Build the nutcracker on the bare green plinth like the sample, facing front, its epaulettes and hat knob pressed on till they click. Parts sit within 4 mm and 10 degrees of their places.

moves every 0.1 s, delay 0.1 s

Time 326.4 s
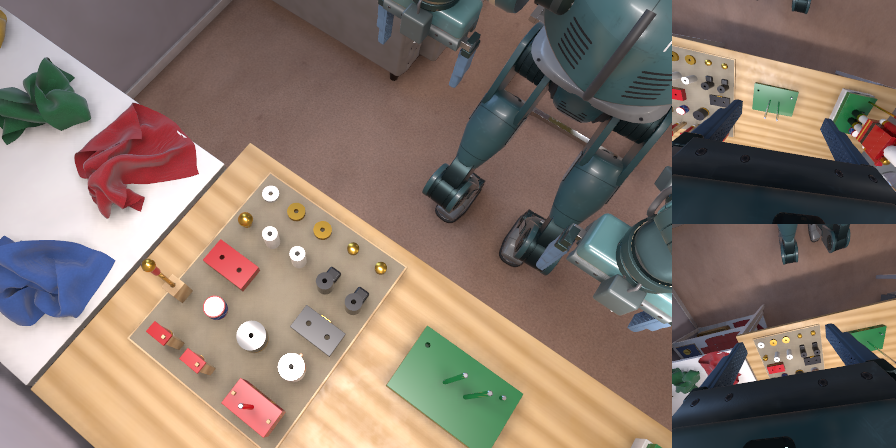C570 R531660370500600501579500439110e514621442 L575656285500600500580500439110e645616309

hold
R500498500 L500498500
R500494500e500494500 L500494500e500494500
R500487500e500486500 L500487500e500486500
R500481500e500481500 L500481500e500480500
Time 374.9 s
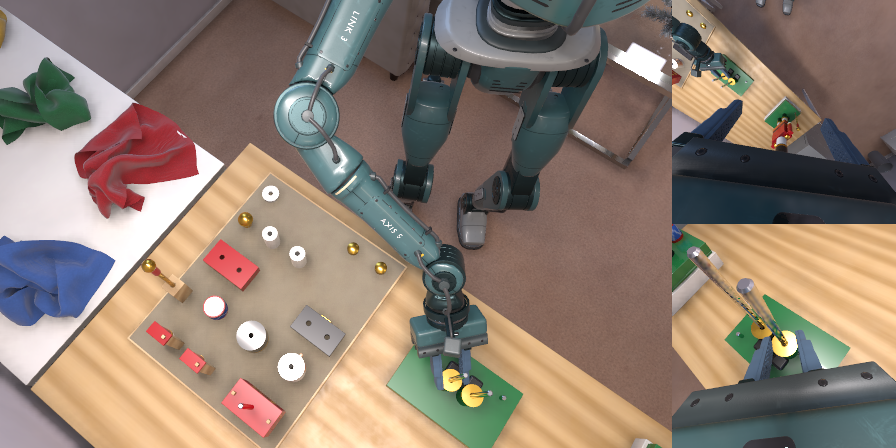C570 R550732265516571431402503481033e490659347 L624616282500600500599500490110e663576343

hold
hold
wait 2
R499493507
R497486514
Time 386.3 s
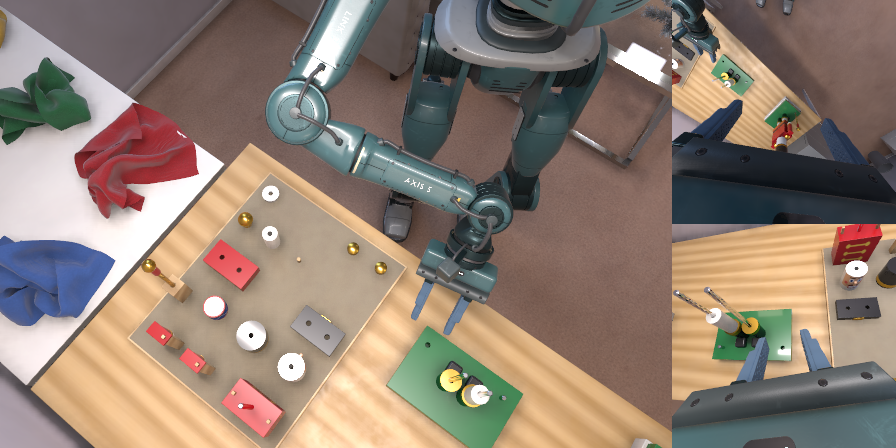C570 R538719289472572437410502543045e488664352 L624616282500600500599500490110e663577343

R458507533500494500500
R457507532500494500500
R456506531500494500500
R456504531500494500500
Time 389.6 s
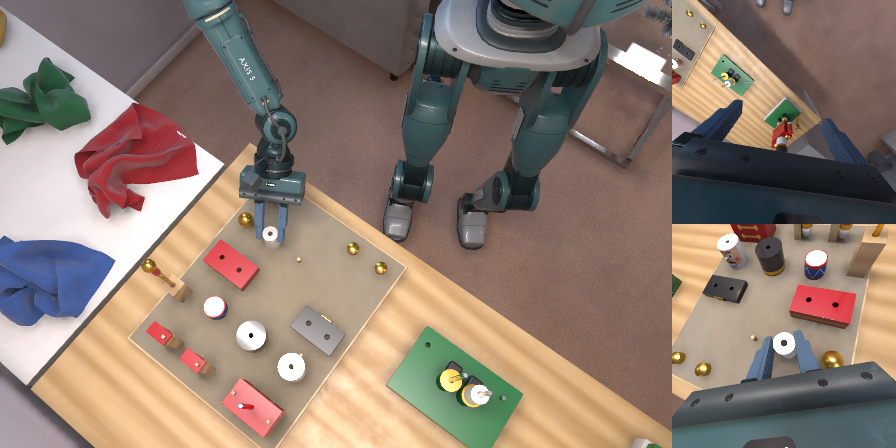C570 R471740330491571430401502516027e450640407 L624616282500600500599500490110e663577343

hold
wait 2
R500491500
R502481499
R507477496500499500500
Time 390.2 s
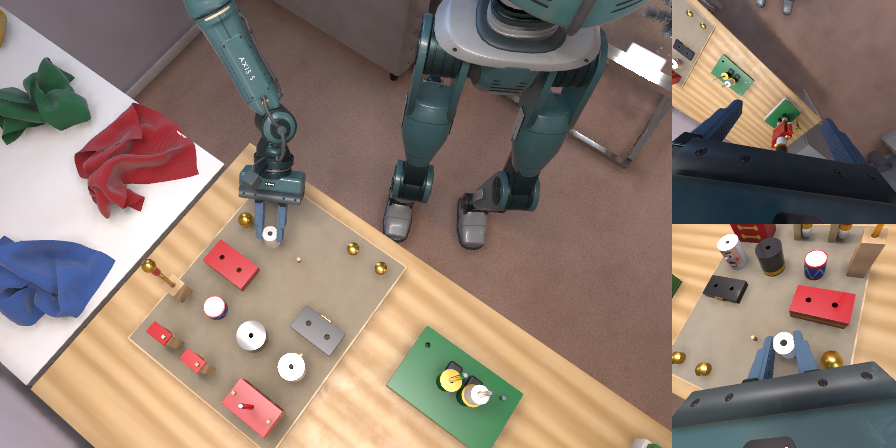C570 R471738330491571430401502516026e450640408 L624616282500600500599500490110e663577343

R514477492500498500500
R526479485500497500500
R537481479500496500500
R544483475500495500500e502510477
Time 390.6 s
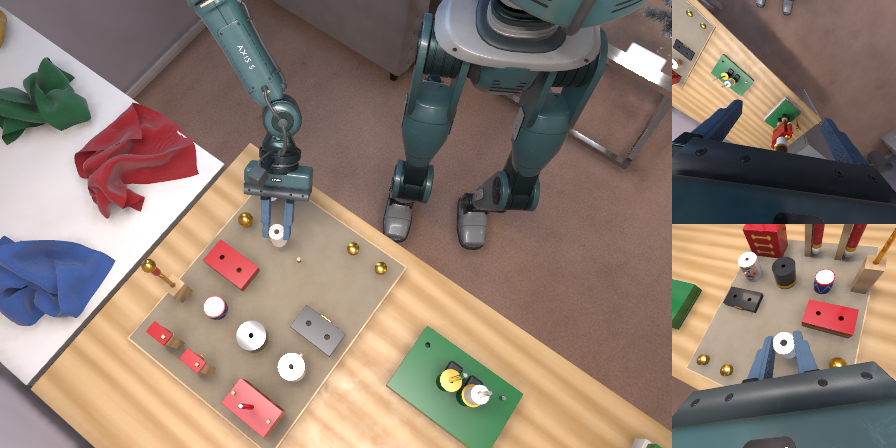C570 R477728326493571430401502513026e450636409 L624616282500600500599500490110e663577343

R546483473499495500500
R546483473499494500500
R545484474500494500500
R545482474500494500500
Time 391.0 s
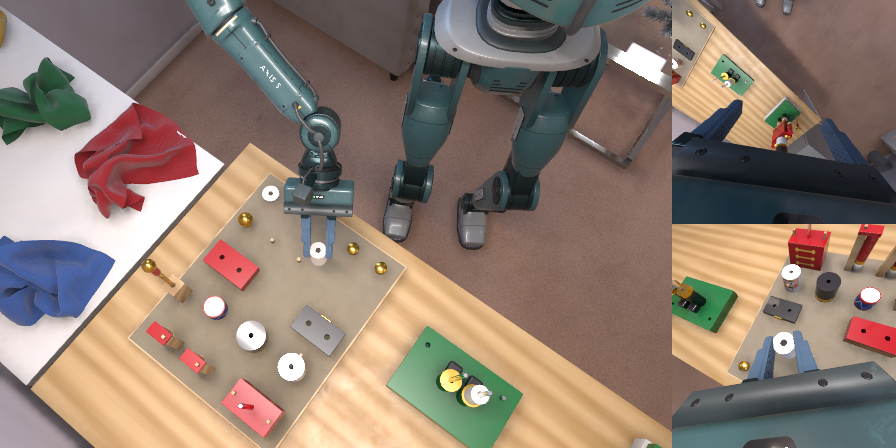C570 R496721315498571430400502505026e451641398 L624616282500600500599500490110e663577343

R545481473500493500500
R544479473500493500500
R542478473500494500500e515501461
R542477472500494500500
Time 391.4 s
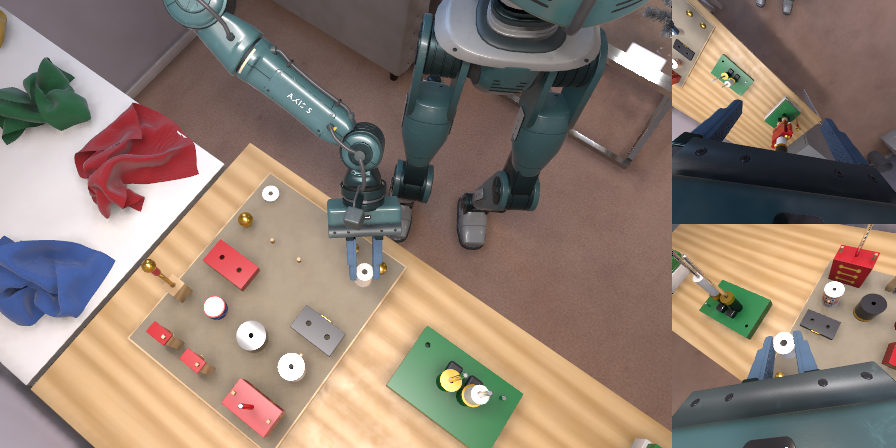C570 R516713304505571430400502495026e456646383 L624616282501600500599500490110e663577343

R541476472500494500500
R540475472500494499500
R538474471500495499500
R535474469500496500500
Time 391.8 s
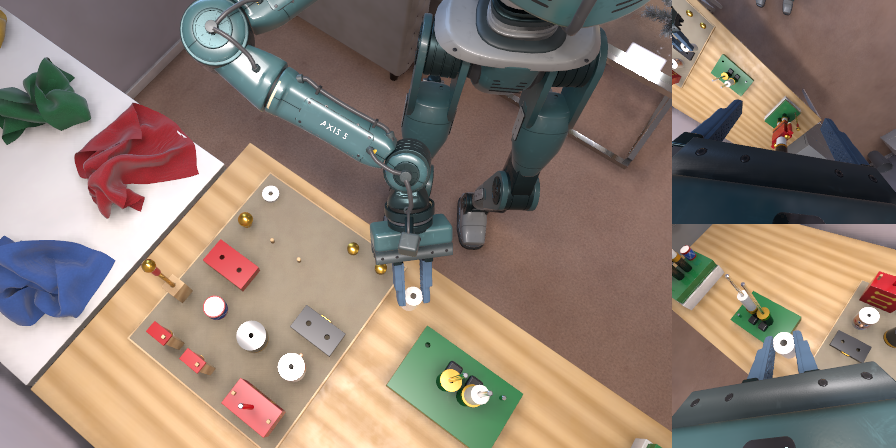C570 R533702292511571431401502486026e463644367 L624616282501600500599499490110e663577343

R530476469499496500500
R521483474
R511490482500499500500
R504495491
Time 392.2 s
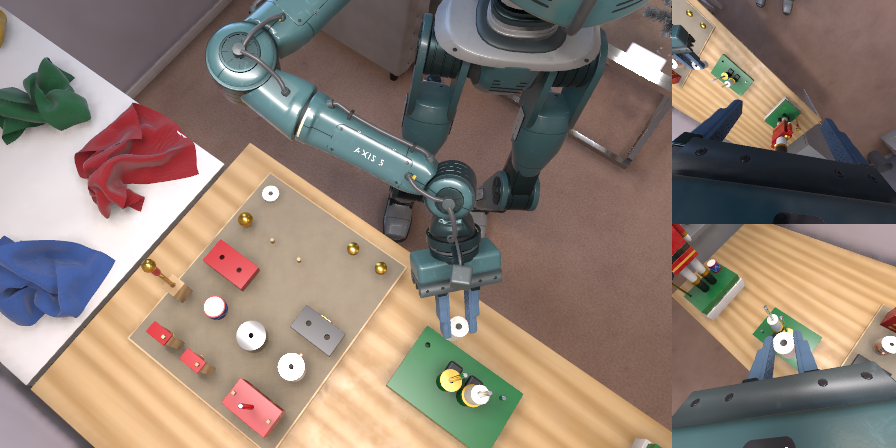C570 R546693279515571431402503481026e473641354 L624616282500600500599500490110e663577343

R501498497
hold
hold
hold
R502500491
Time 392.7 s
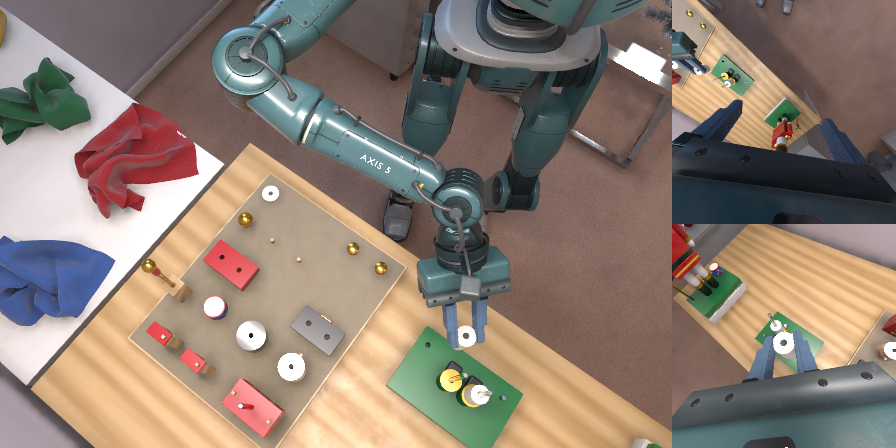C570 R547692277515571432402503481026e474641353 L624616282500600500599500490110e663577343

R504500481
R505500476499500500500
R504502476
R503503482
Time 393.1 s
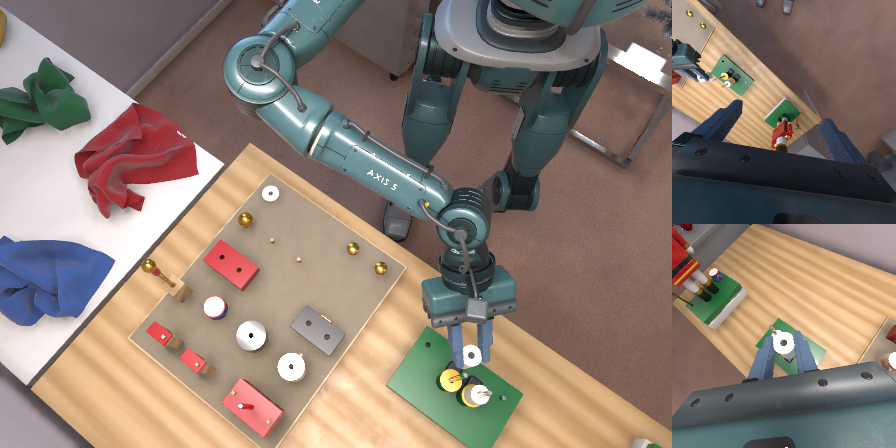C570 R549692269515571431402503481026e478641349 L624616282500600500599500490110e663577343

R502504489
R501506495
R500506499
R500506500
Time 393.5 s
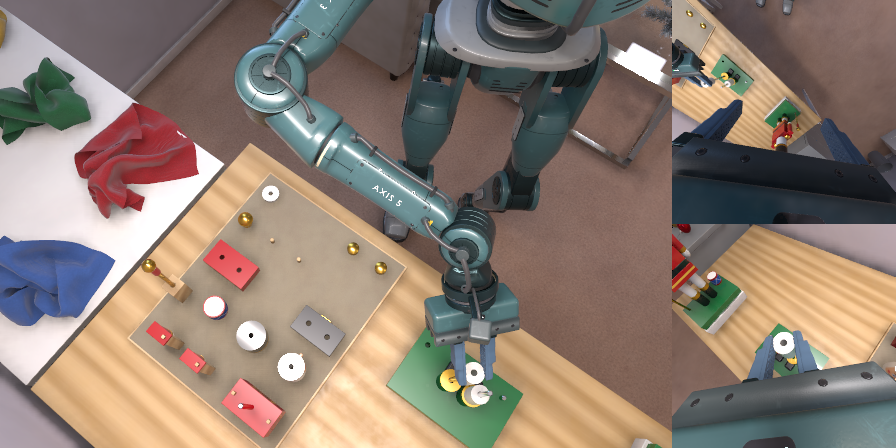C570 R550694264515571431402503481026e481642347 L624616282500600500599500490110e663577343

R500505500
R500504500
hold
hold
